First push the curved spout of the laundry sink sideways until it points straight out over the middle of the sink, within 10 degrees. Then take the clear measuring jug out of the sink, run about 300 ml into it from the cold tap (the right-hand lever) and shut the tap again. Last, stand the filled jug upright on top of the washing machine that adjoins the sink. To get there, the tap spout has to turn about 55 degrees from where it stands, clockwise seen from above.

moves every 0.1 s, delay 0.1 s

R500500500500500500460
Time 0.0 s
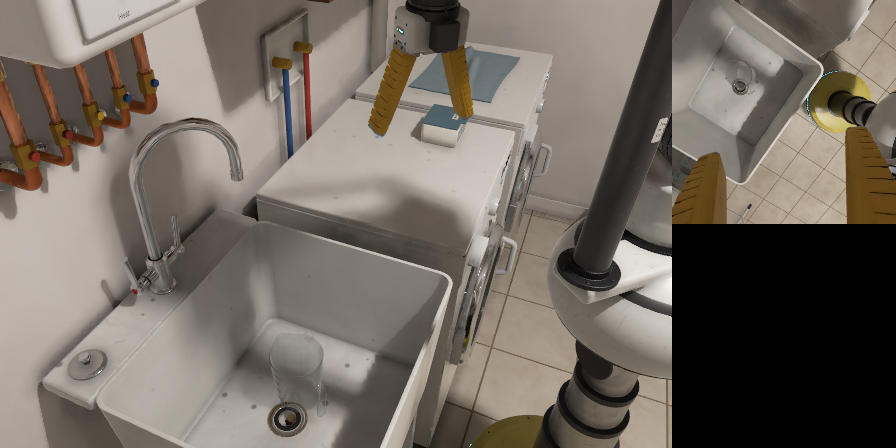C538 R529600433500600500594500535111e636509432

R496503504501498501460
R489508509501495502460
R480514516502491504500
R472519523504487505460
R468522527505484506475
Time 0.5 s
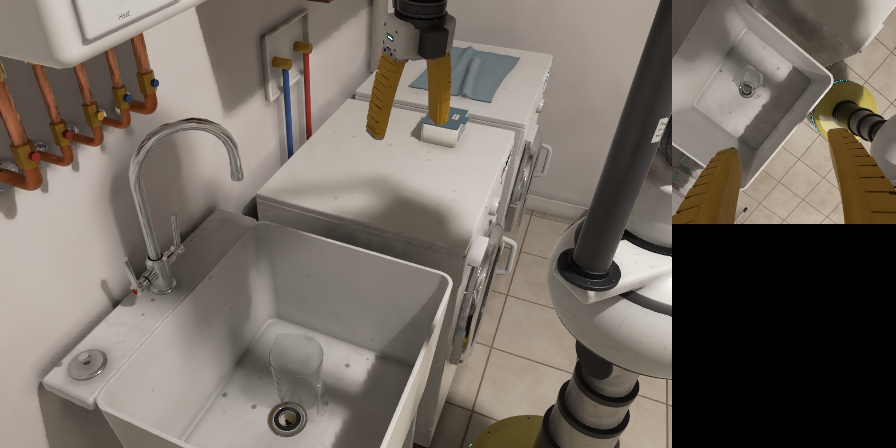C538 R523605438496600502590503544072e633509432

R466523528505483507500
R466524529504483508500
R466524529505483508500
R466523528505484508500
R465523528505484508500
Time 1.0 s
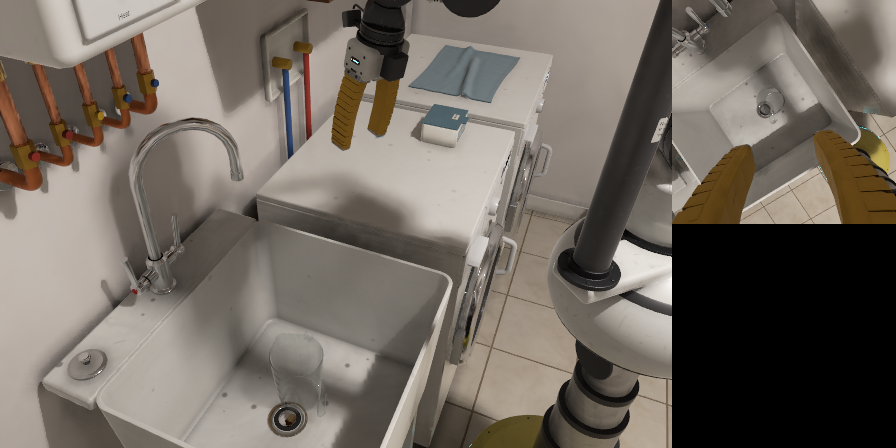C538 R506617453483598506572508569061e617510434

R466523528505483507500
R467523528505483507500
R466523528505483508500
R466523528505484508500
R466523528505484507500
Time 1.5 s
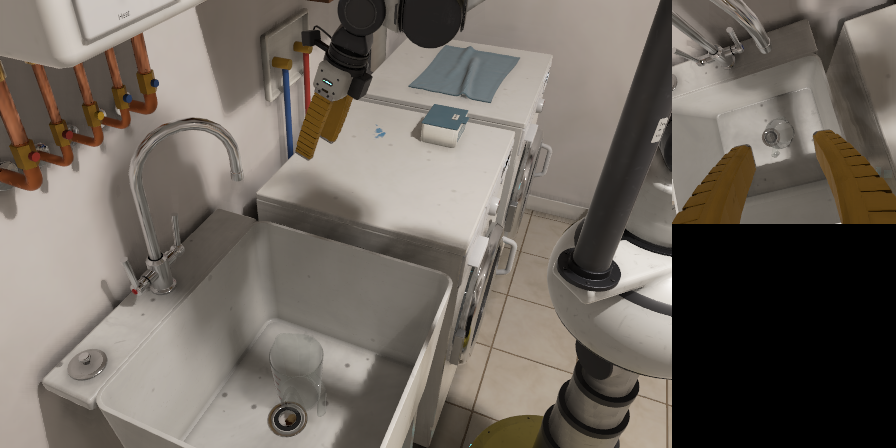C538 R488630468468595507546509588061e600515440

R465524528505484507500
R465522526504484507500
R464521523504483507500
R463519518504484507500
R464517512504487506500
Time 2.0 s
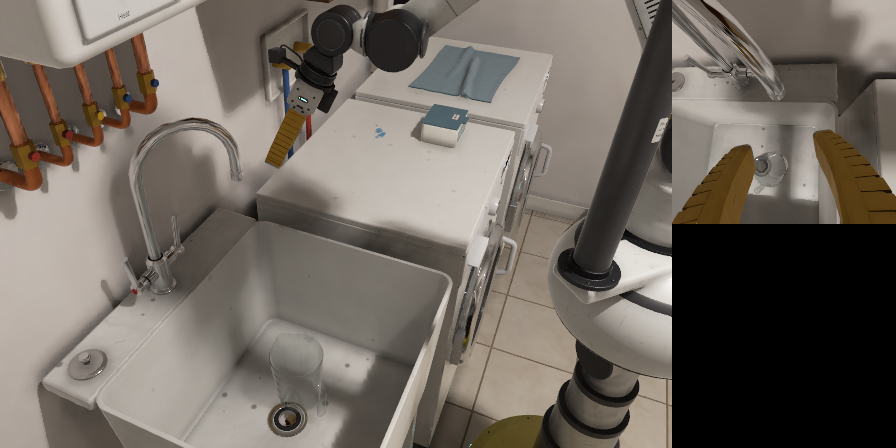C538 R469642481456590502517506598061e583524449

R463514506503489506500
R463512502503490505500
R465510500503490505500
R471508498502492504500
R482504498501495503500
